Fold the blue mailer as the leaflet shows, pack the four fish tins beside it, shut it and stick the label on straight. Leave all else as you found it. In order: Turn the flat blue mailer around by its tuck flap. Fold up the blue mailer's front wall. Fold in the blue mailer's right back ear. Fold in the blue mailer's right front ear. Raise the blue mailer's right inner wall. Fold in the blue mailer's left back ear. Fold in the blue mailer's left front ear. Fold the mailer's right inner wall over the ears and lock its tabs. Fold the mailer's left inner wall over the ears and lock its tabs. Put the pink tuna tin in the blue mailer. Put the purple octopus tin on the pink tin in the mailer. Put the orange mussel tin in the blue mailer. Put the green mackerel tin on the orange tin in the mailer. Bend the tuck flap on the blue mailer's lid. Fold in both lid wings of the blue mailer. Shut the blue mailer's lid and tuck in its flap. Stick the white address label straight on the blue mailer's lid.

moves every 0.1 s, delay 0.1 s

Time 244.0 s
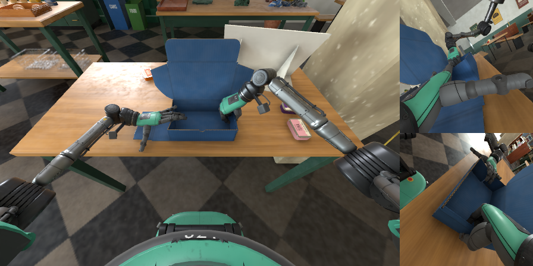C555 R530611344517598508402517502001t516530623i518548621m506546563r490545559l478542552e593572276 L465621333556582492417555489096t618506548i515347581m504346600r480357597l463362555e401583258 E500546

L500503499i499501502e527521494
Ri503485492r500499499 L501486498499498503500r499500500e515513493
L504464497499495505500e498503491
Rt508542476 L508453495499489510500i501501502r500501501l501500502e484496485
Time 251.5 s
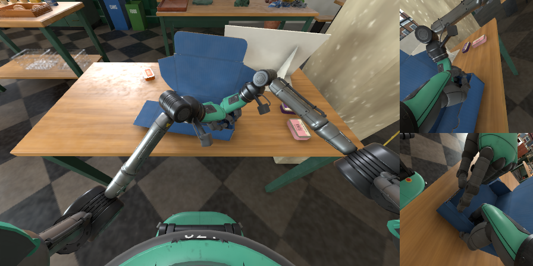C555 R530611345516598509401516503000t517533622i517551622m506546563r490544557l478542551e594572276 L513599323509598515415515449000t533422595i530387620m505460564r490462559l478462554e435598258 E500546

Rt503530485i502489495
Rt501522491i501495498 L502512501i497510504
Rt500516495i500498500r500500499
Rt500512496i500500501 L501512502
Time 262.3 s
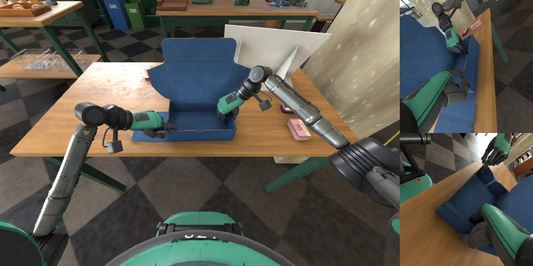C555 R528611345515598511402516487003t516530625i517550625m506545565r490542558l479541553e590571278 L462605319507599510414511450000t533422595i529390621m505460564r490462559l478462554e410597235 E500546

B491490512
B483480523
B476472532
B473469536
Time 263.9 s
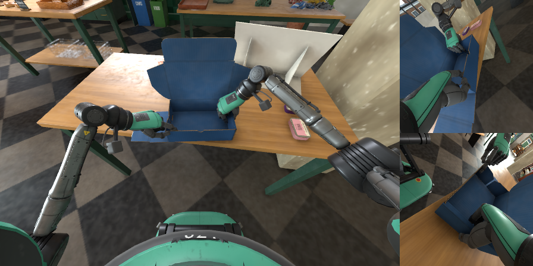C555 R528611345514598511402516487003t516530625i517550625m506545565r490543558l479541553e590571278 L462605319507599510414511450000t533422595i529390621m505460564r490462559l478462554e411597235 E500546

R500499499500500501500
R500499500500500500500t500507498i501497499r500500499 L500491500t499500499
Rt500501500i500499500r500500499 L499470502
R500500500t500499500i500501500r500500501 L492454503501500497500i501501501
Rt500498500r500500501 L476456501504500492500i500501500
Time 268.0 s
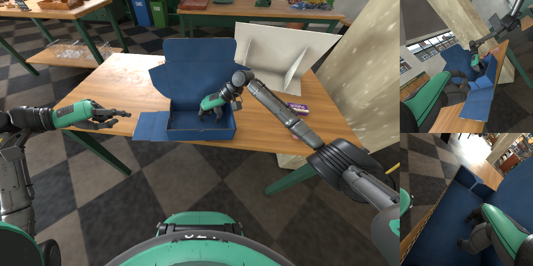C555 R509612347504600500401504514027t515517624i515575625m506543574r490540566l478539560e581575281 L429587318546585527426553458000t532435609i525390622m505460565r490462559l478462554e411598229 E500546

Lt486562509i492504501m501499506l501500503
Ri499510501 Lt489543497m500498505r500498504l501499504
Lr500498503
Lm500498502r500499501l500499501
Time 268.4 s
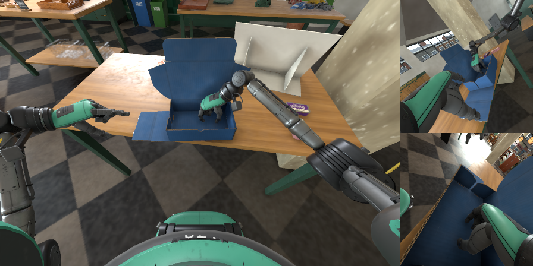C555 R509612347504600501401504514027t515517624i515575625m506543574r490540566l478539560e581575281 L429587318546585527426553458065t516507625i515395624m506458573r490461564l479462559e411598229 E500546

Lr500499501
Ri499511500
hold
hold
Ll500500501
hold
Ri500511501
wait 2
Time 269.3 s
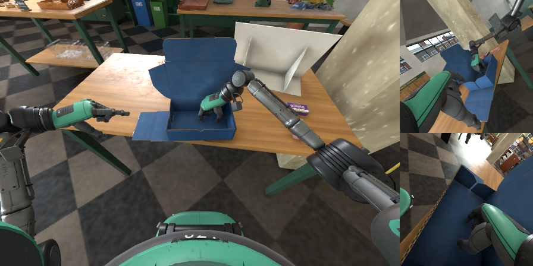C555 R509612347504600500401504514028t515517624i515576625m506543574r490540566l478539560e581575281 L429587318546585527426553458072t515512623i515395623m506456574r490460566l479461560e411598230 E500546

Ri499512501
L499501502
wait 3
L500501502
hold
hold
Ri499512501
hold
Ri499513501 L499502502t500498501i499507502
L496508504t500493501i499514502
L492516506t500488501i500517501
L490521508499501499500t500487501i500512500
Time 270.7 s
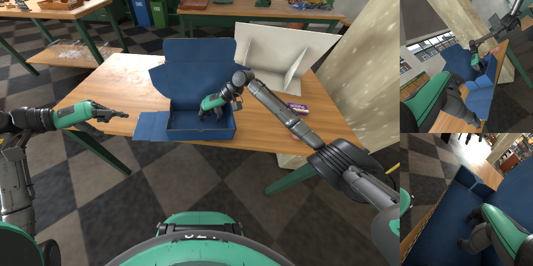C555 R509612347504600500401504514028t515517624i515576626m506543574r490540566l478539560e581575281 L428589319546585527426553458059t515507624i515409625m506456574r490460566l479461560e411598229 E500546

L489522508i500511500
L490521508500502499500
L491522507501502498500t500497498i500505500
L492523506501503497500t500492499i500505500
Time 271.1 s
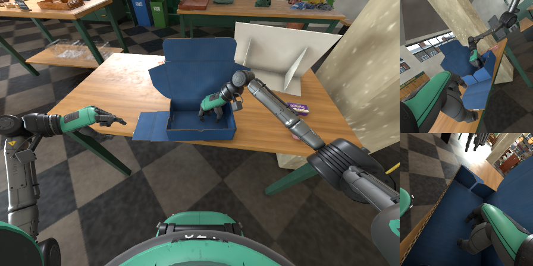C555 R509612347504600500401504514028t515517624i515576626m506543574r490540566l478539560e581575281 L425597321548584526426554459044t515497625i515419625m506456574r490460566l479461560e411597230 E500546

L492525505502504495500t500490500e505501507
L493525505502505495500t500498500e504501509
L494524505503505495500t501485499i502517497m500500498r500500498l500500498e503500510
Ri499514500 L494525505502505495500t500497500i500501500m499500500r499500500l501500500e500500510
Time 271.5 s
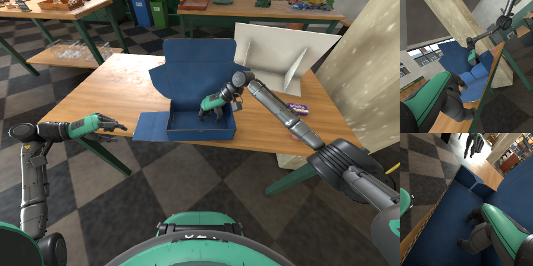C555 R509612347504600501401504514028t515517624i515576626m506543574r490540566l478539560e581575281 L422607323555579525428561466030t515487624i515427625m506456574r490460566l478461560e412598234 E500546

L495524506502505494500t500496500m500500501
L501521507502504495500r500500501l500500501
L509515509502503497500i500497500
L517509509
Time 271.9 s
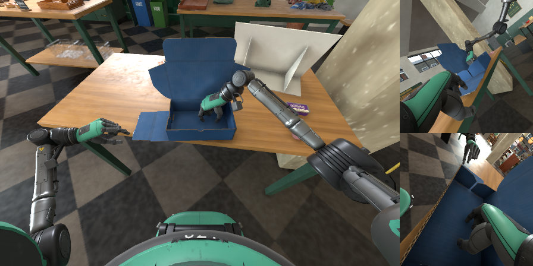C555 R509612347504600500401504514028t515517624i515576625m506543574r490540566l478539560e581575281 L422615325562574525431567473028t515483624i515424625m506456575r490460566l479461560e413598238 E500546

L520504509
L522501509
L523500507
L523500506
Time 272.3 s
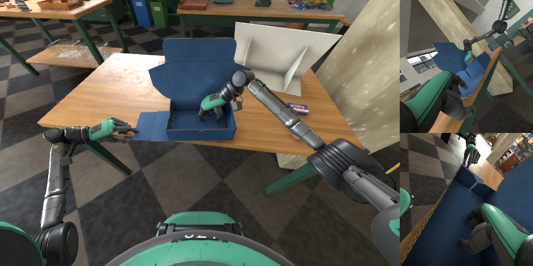C555 R509612347504600500401504514028t515517624i515577625m506543574r490540566l478539560e581575281 L431615328562574524431567473028t515483624i515423625m506456575r490460566l478461560e416599238 E500546

L522500503e513505498
L515500502
hold
hold
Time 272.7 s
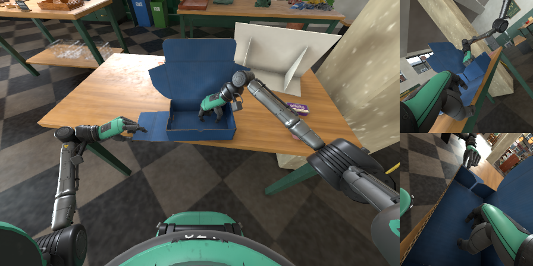C555 R509612347504600500401504514028t515517624i515577625m506543574r490540566l478539560e581575281 L437615328562575524431567473028t515483624i515423625m506456575r490460566l478461560e419601237 E500546

L499501502
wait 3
L499502502
hold
hold
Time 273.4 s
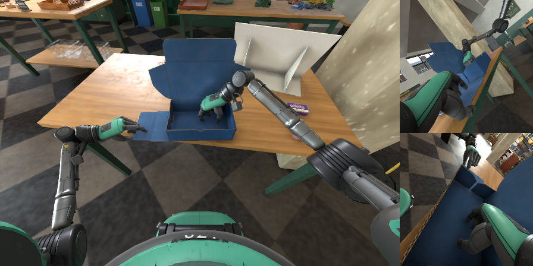C555 R509612347504600500401504514028t515517624i515577625m506543574r490540566l478539560e581575281 L437615328562574525431567473028t515483624i515423625m506456575r490460566l478461560e419601238 E500546

hold
L502486503498504503500
L506471504497507507500
L510464508497510510500
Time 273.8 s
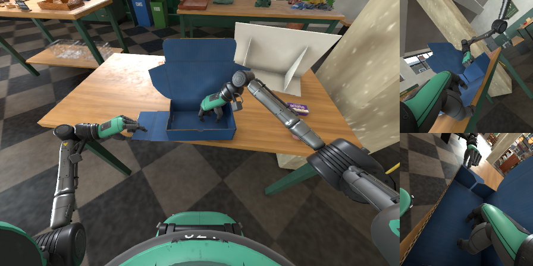C555 R509612347504600500401504514028t515517624i515577625m506543574r490540566l478539560e581575281 L438610329560577520427563475028t515483624i515423625m506456575r490460566l478461560e417599240 E500546

L513469511497511511500
L515468513498511507500e493488532
L518467513499510503500e499489531
L523468513499509500500e500489529
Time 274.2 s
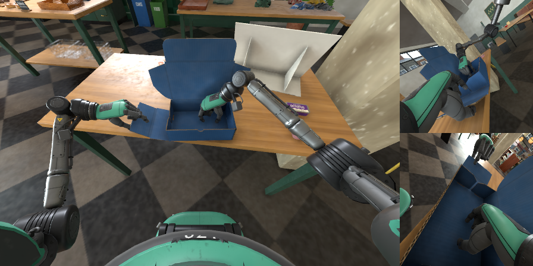C555 R509612347504600500401504514028t515517624i515577625m506543574r490540566l478539560e581575281 L444597332554584510418555485029t515484624i515423625m506456575r490460566l478461560e413595251 E500546

L526470514500508500500e494486525
Ri499515499 L528473514500507500500
L530476514500505499500t499498500
L534480513499504499500
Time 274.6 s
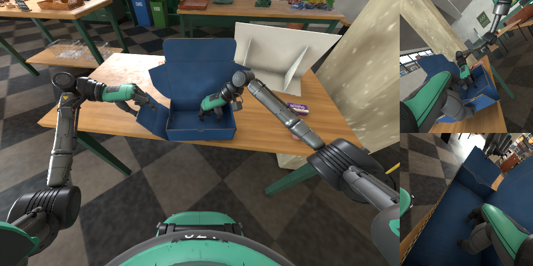C555 R509612347505600500401504514028t515517624i515577624m506543574r490540566l478539560e581575281 L455585336554584504416554493030t515485625i515423625m506456575r490460566l478461560e413590261 E500546

Ri499514501 L536484512t499497500
L538489511500501500500
L537494511t499497499
L525498508t499497499
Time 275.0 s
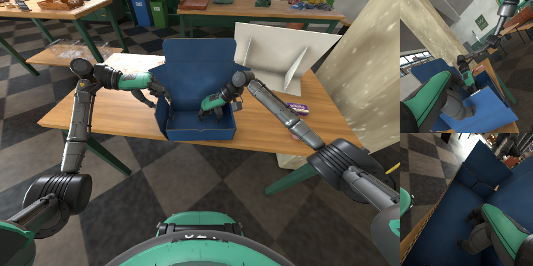C555 R509612347505600500401504514028t515517624i515577625m506543574r490540566l478539560e581575281 L470580340554584503416554495029t515484625i515423625m506456575r490460566l478461560e418588267 E500546

hold
hold
hold
Ri499513501
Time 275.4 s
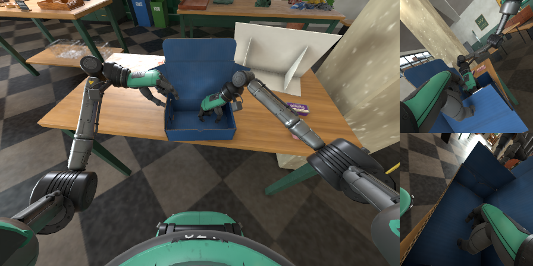C555 R509612347505600500401504514028t515517624i515577625m506543574r490540566l478539560e581575281 L472580341554584503416554495028t514482624i515423625m506456575r490460566l478461560e419588268 E500546

Lt500499500
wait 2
L481504498e495502495
L462505495500500500500t501499501e487501490
L451502497502500502500t501500501e481495493
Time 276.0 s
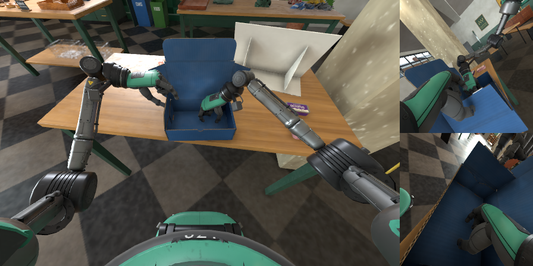C555 R509612347504600500401504514028t515517624i515577625m506543574r490540566l478539560e581575281 L468580340554584503416554495027t514482624i515423625m506456575r490460566l478461560e417588266 E500546

L452494503503500504500e479488500
L455487508505500507500e473480506
L460481511505500509500e470474508
L477477509503500513500t500500499e476473511
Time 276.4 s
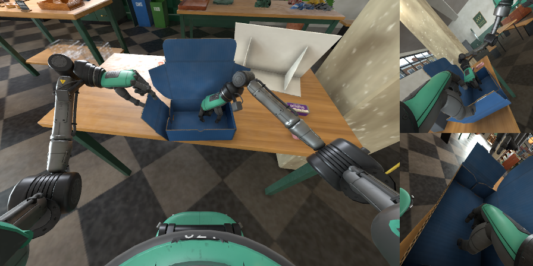C555 R509612347504600500401504514028t515517624i515577625m506543574r490540566l478539560e581575281 L449577341549587508413549497028t515483625i515423625m506456575r490460566l478461560e407582267 E500546

L493478506501499514500e482475510
L490496503501500502500t500501500e485489498
L476517502501501487500
L465535501500502478500
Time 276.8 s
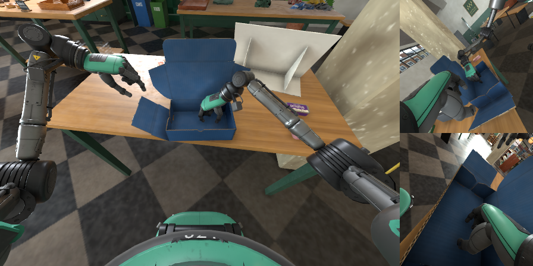C555 R509612347504600500401504514028t515517624i515577626m506543574r490540566l478539560e581575281 L444571342538592511408539498028t515483624i515423625m506456575r490460566l478461560e402576269 E500546

L466541501500502477500
L473545501501502479500
L483548501501501481500
L502546501501501483500
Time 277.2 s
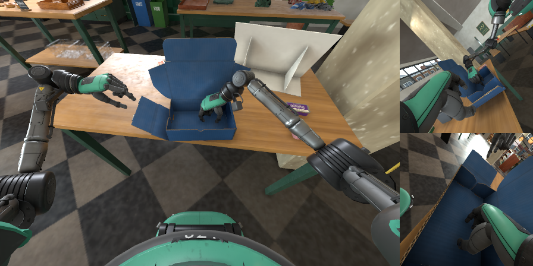C555 R509612347504600500401504514028t515517624i515576626m506543574r490540566l478539560e581575281 L433585342564576510423564501029t515483625i515423625m506456575r490460566l478461560e403580264 E500546

L517540501500502485500
L518525502500501491500
hold
L501502502500500500500
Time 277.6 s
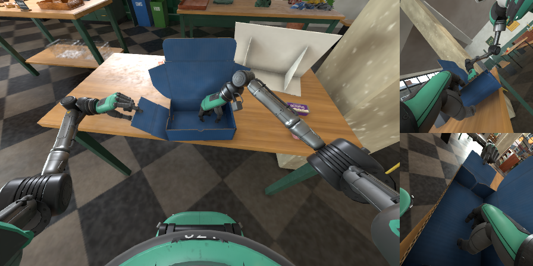C555 R509612347504600500401504514028t515517624i515577626m506543574r490540566l478539560e581575281 L437600342578561510438579503029t515483625i515423625m506456575r490460566l478461560e408585264 E500546

hold
hold
L487495501499499503500
L475491500499499506500
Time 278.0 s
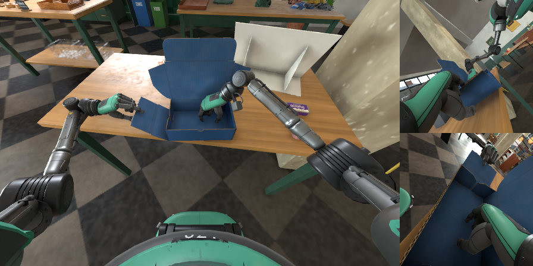C555 R509612347504600500401504514028t515517624i515577626m506543574r490540566l478539560e581575281 L436599342578562510437578503029t515483625i515423625m506456575r490460566l478461560e408584264 E500546

L466494500500499507500
L470505501500499507500
L488515502499499506500
L508519502499499505500
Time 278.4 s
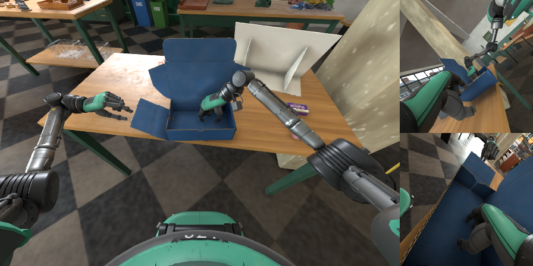C555 R509612347504600500401504514028t515517624i515577626m506543574r490540566l478539560e581575281 L425600341571569511430572502029t515483625i515423625m506456575r490460566l478461560e403580265 E500546

L526516502
L530508503500500500500
Ri499514500 L522503502
L509501502
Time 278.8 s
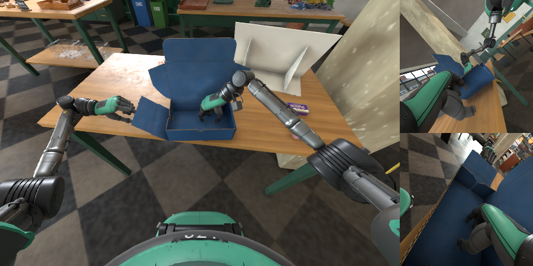C555 R509612347504600500401504514028t515517624i515577626m506543574r490540566l478539560e581575281 L435604342570570511429570501029t515483625i515423625m506456575r490460566l478461560e406584262 E500546

hold
hold
hold
L506497502500501495500
L513491502500501491500
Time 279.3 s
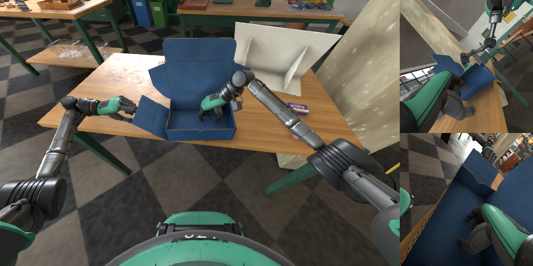C555 R509612347504600500401504514028t515517624i515577625m506543574r490540566l478539560e581575281 L436603342572569511431572502029t515483625i515423625m506456575r490460566l478461560e406584262 E500546

L519485502500501491500
L520480502500500494500
L523479503
L525482503500500498500
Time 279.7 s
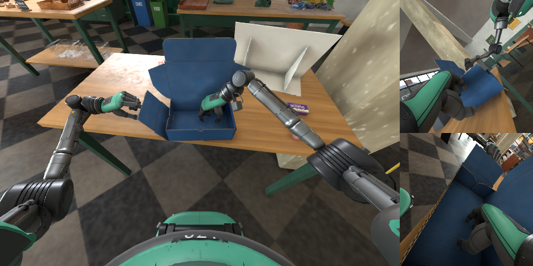C555 R509612347504600500401504514028t515517624i515577625m506543574r490540566l478539560e581575281 L444595342578562511437578502028t515483625i515424625m506456575r490460566l478461560e409587262 E500546

L528486503
L529489503
L531493502500500500500
L531497502500500502500i500498501
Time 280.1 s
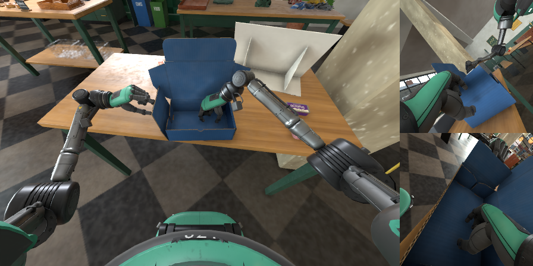C555 R509612347504600500401504514028t515517624i515577625m506543574r490540566l478539560e581575281 L456590342578562511438578503028t515483625i515424625m506456575r490460566l478461560e412589261 E500546

L528501503499499508500
L525504503499498515500
L520505503499498520500i499498500
L516505503498498521500
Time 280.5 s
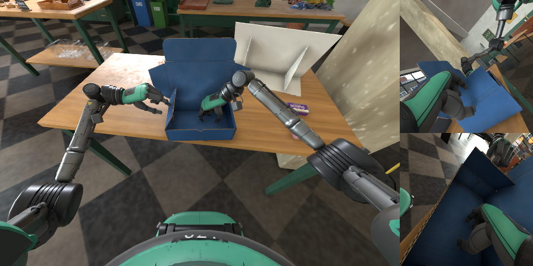C555 R509612347504600501401504514028t515517624i515577625m506543574r490540566l478539560e581575281 L466591343566575511425566501029t515483625i515424626m506456575r490460566l478461560e412588261 E500546

Ri500514500 L509504503498498514500
L503503503499499506500
hold
L500502502
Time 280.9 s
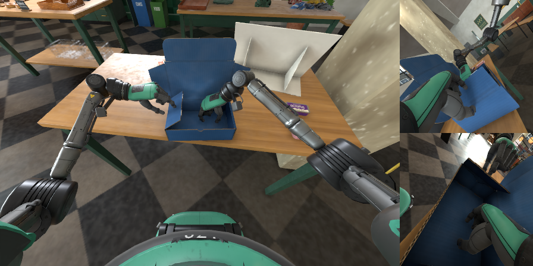C555 R509612347504600501401504514028t515517624i515577625m506543574r490540566l478539560e581575281 L468592343556582511417556499029t515483625i515423626m506456575r490460566l478461560e410587263 E500546

hold
L502503502500500505500i500499500e502499502
L505506503499499514500i500499499
Ri499513501 L507508503499499521500i500500499
L507510503498498523500
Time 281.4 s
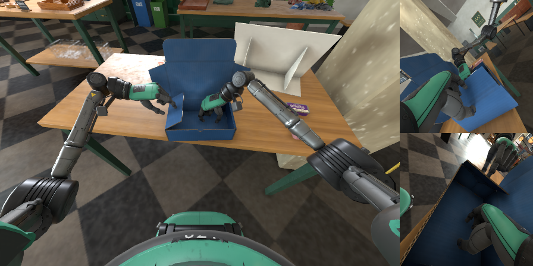C555 R509612347505600501401504514028t515517624i515577625m506543574r490540566l478539560e581575281 L469593343546588511411546498030t515484625i515421625m506456575r490460566l478461560e409585265 E500546

L506511503498498523500i500502500
L506512503498498523500
L505513503499498523500i500503500
L505514503499498523500i500503500
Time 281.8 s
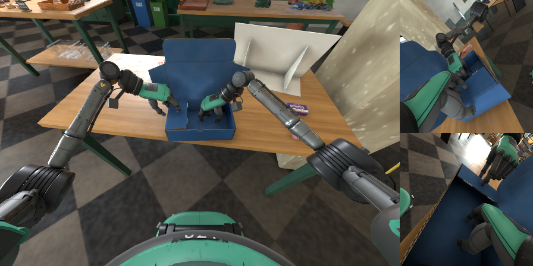C555 R509612347504600501401504514028t515517624i515577626m506543574r490540566l478539560e581575281 L470598343516598509401516496030t515484625i515421625m506456575r490460566l478461560e408580270 E500546

L504514503499498524500
L505515503499498524500i500502501
L503513502499498518500
L501508502499499510500
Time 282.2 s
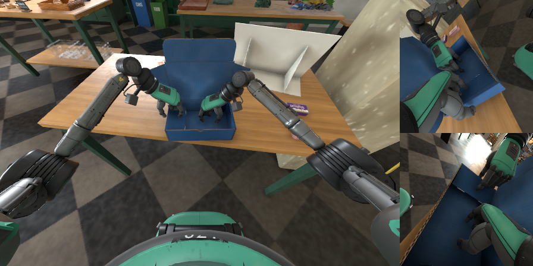C555 R509612347504600501401504514028t515517624i515577626m506543574r490540566l478539560e581575281 L471603344484598508402484493029t515484625i515423625m506456575r490460566l478461560e412576277 E500546

hold
Li501501500
Ri499512500
Lt500497500i501502500
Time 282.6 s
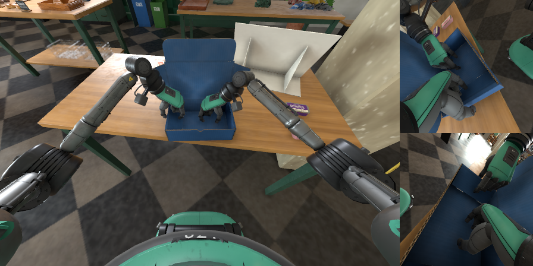C555 R509612347504600501401504514028t515517624i515577626m506543574r490540566l478539560e581575281 L471603344478597507403479492029t515484625i515423626m506456575r490460566l478461560e412576277 E500546

L498503503t500495499i500506499m500500499
L496504503500500501500t500492499i500509499m500500498r500500499l501500498
L494504504t500493499m500500497r500500498
L493503504499500501500i501509499r500500498l500500498
L492503505499500501500t500496500i501509499r500500498
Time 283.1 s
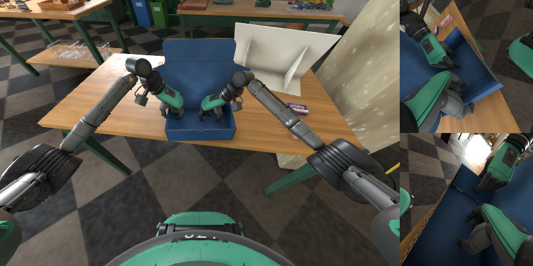C555 R509612347504600501401504514028t515517624i515577625m506543574r490540566l478539560e581575281 L470604344477597507403478492019t515476624i515427625m506456572r490460565l479461558e412575277 E500546

L493503504t500504501i500501500m500500502r500500502l500500502
L495505504l500500502
L497507503500500498500
L498510503500500497500m500500501
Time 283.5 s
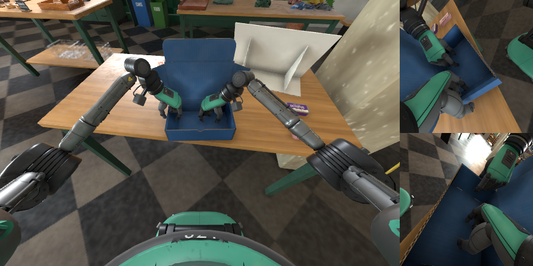C555 R509612347504600501401504514028t515517624i515577625m506543574r490540566l478539560e581575281 L468605345476597507403477493021t515478625i515426625m506456573r490460566l479461560e412575277 E500546

L498511502500500497500
Ri499511500 L497513502500500497500i500502500
L496513502500500497500m500500502
L495514502500500496500i500502500
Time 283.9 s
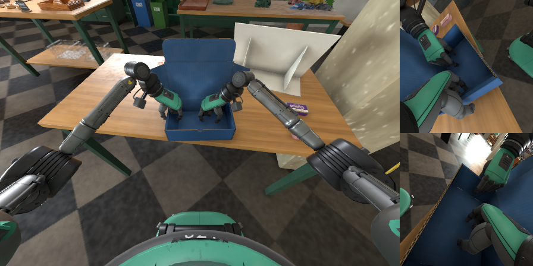C554 R509612347504600501401504514029t515517624i515578625m506543574r490540566l478539560e580576281 L469608345480598508402481493022t515479625i515427625m506456572r490460565l478461560e411577276 E500546

L495515502499500496500i500502500m499501503
Ri500507501
Ri500505501
Ri500503501 Li500499500
